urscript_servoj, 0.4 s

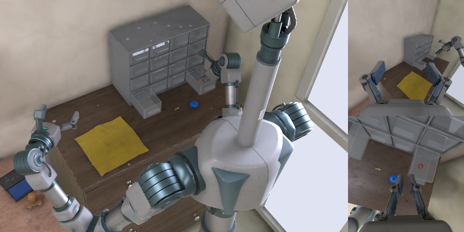R joints 26 -4 18 110 4 -104 141, 550 -295 130, 54 10 -84, 35 -93 12, 14. L joints 16 26 39 121 -88 85 -31, 443 352 370, 71 -70 -7, -70 -72 -1, 96. Torso joints 535. Base. Camera -500 578 1376, 55 -39 -74, -52 -85 5
servoj([0.4592, -0.0676, 0.3113, 1.9175, 0.0666, -1.8148, 2.4695]) # right
rq_move(217) # right
servoj([0.2751, 0.4588, 0.6775, 2.1157, -1.5359, 1.4822, -0.5356]) # left
rq_move(0) # left
set_torso([0.535])
set_base([0.000, 0.000, 0.0000])

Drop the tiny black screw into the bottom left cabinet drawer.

servoj([0.4333, -0.0113, 0.2221, 1.9590, 0.1616, -1.9449, 2.3135]) # right
servoj([0.2764, 0.4601, 0.6773, 2.1158, -1.5359, 1.4823, -0.5339]) # left
set_base([0.000, 0.000, -0.0002])
